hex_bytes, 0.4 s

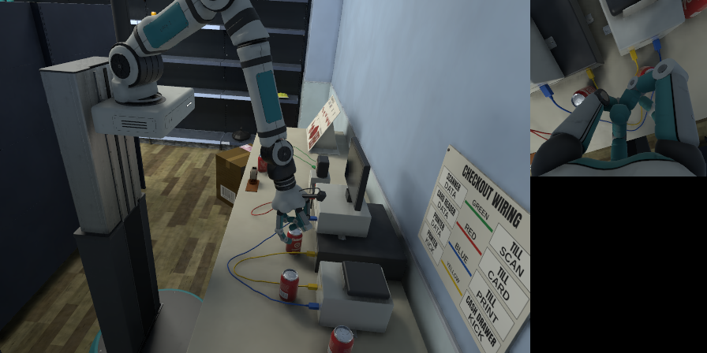R 128 573 759, 31 94 -10, -94 30 -15, 38, tips 0 16 121, 19 -10 106, 26 34 147, 14 -17 88, -41 -13 146. Base. Camera 760, 2 46 89, 100 -5 0

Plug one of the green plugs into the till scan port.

72C7237A173E90E914C18800800800800800800800800800800800800800800800800800800
